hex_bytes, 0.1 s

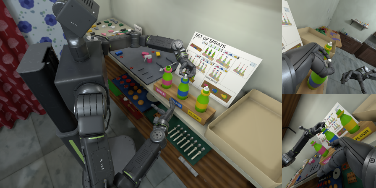R 80 633 560, -34 0 94, 94 0 34, 81, tips 13 -10 103, 18 89 104, 3 90 105, -11 90 102, -24 88 86. L 209 553 659, -39 40 -83, -91 -4 41, 6, tips 14 -25 90, 15 -49 92, 5 -38 53, -8 -36 47, -18 -35 42. Base. Camera 1569, -3 71 70, 100 4 0

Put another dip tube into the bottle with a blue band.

8008008008008008000008008008008008008008008008008008008008008008008278007F2800800800D978008228008017B67FD80080E80C80180180E7FD80D80E800800800
